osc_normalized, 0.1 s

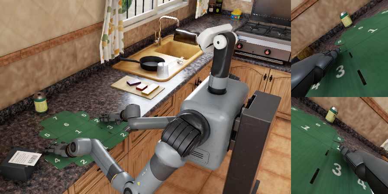R 626 -150 872, 19 2 -98, 95 -26 18, 28, tips 58 103 74, 33 142 98, 6 154 100, -22 145 97. L 668 175 868, 20 -7 -98, -98 -2 -19, 30, tips 61 -102 74, 33 -143 95, 6 -155 99, -22 -146 95. Base. Camera -200 928 1866, 43 -75 -50, -85 -52 4

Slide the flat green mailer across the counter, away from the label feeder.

[-0.004, 0.003, -0.002, 0.000, 0.000, 0.000, 0.41, 0.000, 0.000, 0.000, 0.000, 0.000, 0.000, 0.000, 0.000, 0.000, 0.000, 0.000, 0.000, -0.006, 0.001, 0.002, 0.000, 0.000, 0.000, 0.42, -0.008, -0.001, 0.000, 0.000, 0.000, 0.000, 0.000, 0.000, 0.000, 0.000, 0.000, 0.000, 0.000, 0.000, 0.000]
